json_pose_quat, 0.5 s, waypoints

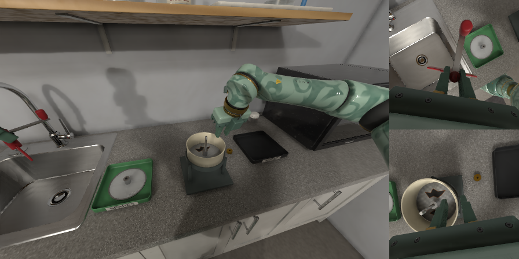R 501 -220 189, 32 3 -95, 9 -100 -1, 27. L 515 368 281, 24 -23 -94, -68 -74 1, 19. Base. Head -15 35. Camera 151 -22 482, 79 -21 -58, -25 -97 0
{"right": {"position": [0.501, -0.220, 0.189], "rotation": [0.010, -0.986, -0.045, -0.161], "gripper": 0.027}, "left": {"position": [0.515, 0.368, 0.281], "rotation": [0.064, 0.919, -0.357, 0.158], "gripper": 0.019}, "base": [0.000, 0.000, 0.000], "head": [-0.254, 0.619]}

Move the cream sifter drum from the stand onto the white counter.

{"right": {"position": [0.501, -0.219, 0.140]}, "left": {"position": [0.515, 0.368, 0.282], "gripper": 0.000}}
